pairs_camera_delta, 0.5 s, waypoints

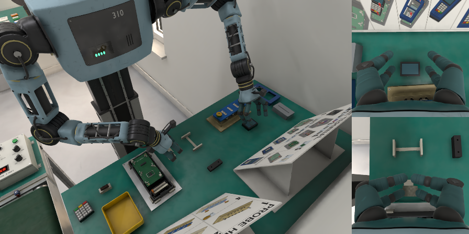R -8 119 826, 48 33 81, 57 58 -58, 4, tips 19 -12 106, 19 8 104, -19 18 109, -19 -19 109. L 339 2 894, 35 90 25, -84 42 -33, 67, tips 19 42 131, 19 -42 131, -19 -42 131, -19 42 131. Base. Camera 741, -6 -68 -73

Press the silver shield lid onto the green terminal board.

R: position x=-35 y=+37 z=-40 rotation rx=+2.3 ry=+27.9 rz=+30.2 grip=+1 thumb thumb_x=+0 thumb_y=+0 thumb_z=+0 index index_x=+0 index_y=+0 index_z=+0 middle middle_x=+0 middle_y=-10 middle_z=-6 ring ring_x=+0 ring_y=+11 ring_z=-7 | L: position x=+0 y=+0 z=+0 grip=+1 index index_x=+0 index_y=+0 index_z=+0 middle middle_x=+0 middle_y=+0 middle_z=+0 ring ring_x=+0 ring_y=+0 ring_z=+0 | base forward=+0 left=+0 turn_left=+0.0
